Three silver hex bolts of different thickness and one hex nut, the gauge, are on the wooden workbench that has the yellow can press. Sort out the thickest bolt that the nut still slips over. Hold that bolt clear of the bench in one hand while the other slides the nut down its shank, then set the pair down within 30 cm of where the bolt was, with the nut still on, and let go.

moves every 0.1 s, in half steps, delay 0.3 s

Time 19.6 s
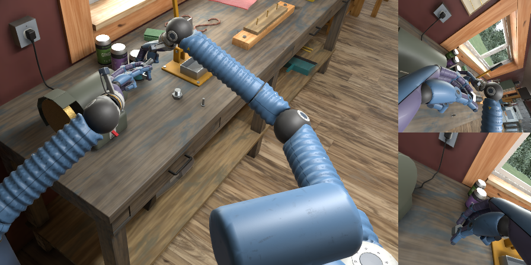C543 R468705543479596481434500575025t515525645i524565642m506565642r491536558e591700473 L472660485570491571563462432020t514474644i524437642m506439642r490464557e377708349

R541414448474490532500
R542414446472490529500
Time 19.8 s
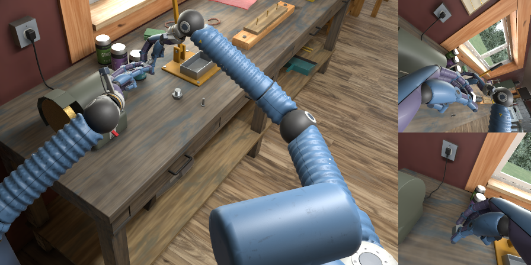C543 R472695538470591472431500573022t515527645i525563642m505565642r491536557e596701473 L472660485570491570563462432020t514474644i524437642m506439642r490464557e377708350

R539416441472492529500
R536418438474492530500
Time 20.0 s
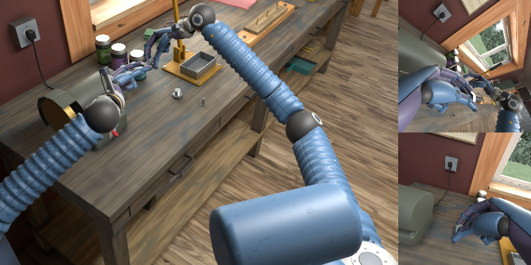C543 R476686533461585464430498571022t515527645i524563642m505565642r491536557e600702473 L473660485570491570563462432020t514474644i524437642m506439642r490464557e377708350

R531422432474490532500
R527428427474490532500e509546492 Lt503472497
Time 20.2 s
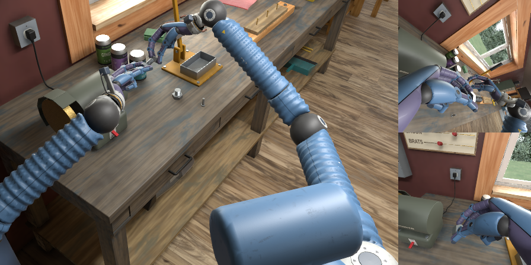C543 R479676527454576455427497569022t515527645i524563642m505565642r491536557e604704473 L473660485570491570563462432020t514474644i524437642m506439642r490464557e377708350

R518442426474492530500e503556490
R506460431474490530500
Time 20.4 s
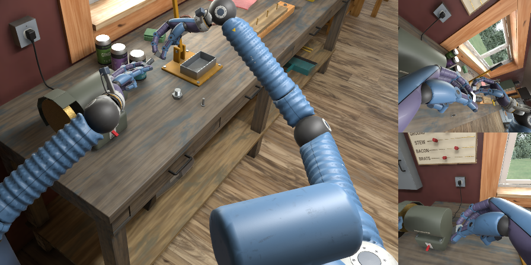C543 R483667520448567447426495567022t515527645i524563642m505565642r491536557e608707473 L473660485570491570563462432020t514474644i524437642m506439642r490464557e377708350

R494484444477490527500t501526497m501485493
R489498461482494519500
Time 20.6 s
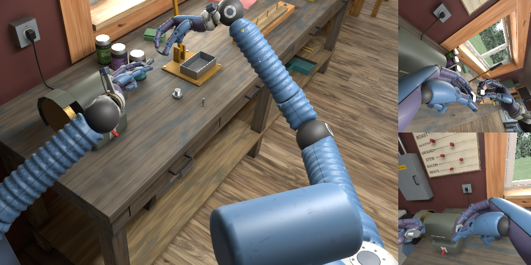C543 R485661514444558441425493566022t515527645i524563642m505565642r491536557e610711472 L473660485570491570563462432020t514474644i524437642m506439642r490464557e377708350

R491502476488496511500
Rt500519499i498490496m500489495
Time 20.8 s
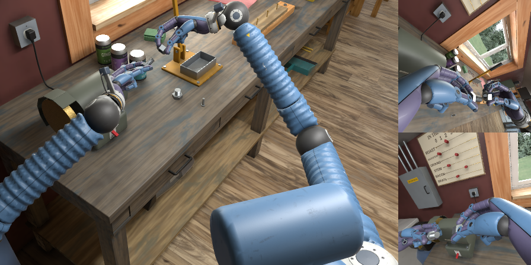C543 R487654505439543433423490564022t515527645i524563642m505565642r491536557e610717471 L473660485570491570563462432020t514474644i524437642m506439642r490464557e377708350

Rt500518500i498490497m500489496
hold
